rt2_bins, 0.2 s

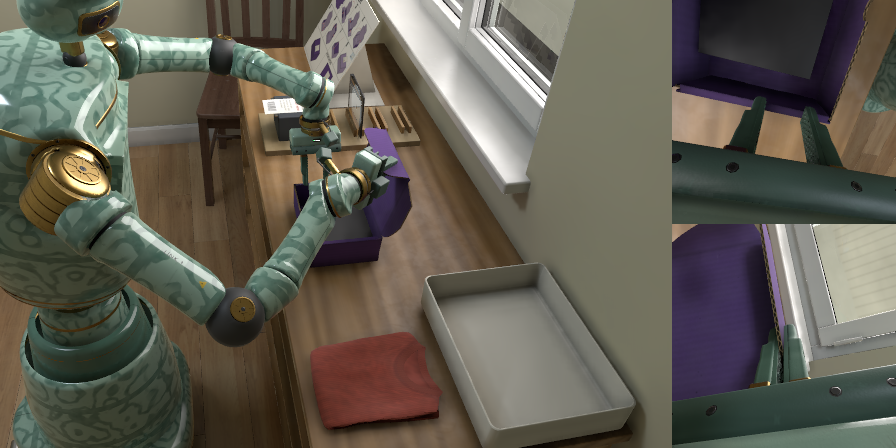R 676 -48 213, 75 65 -16, 21 0 98, 3. L 555 109 79, 0 -17 -99, -100 2 -1, 38. Base. Camera 307 -1047 931, 19 74 -64, 98 -22 4

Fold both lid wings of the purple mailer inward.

0 131 127 124 127 98 129 248 128 128 128 128 128 128 167 128 128 128
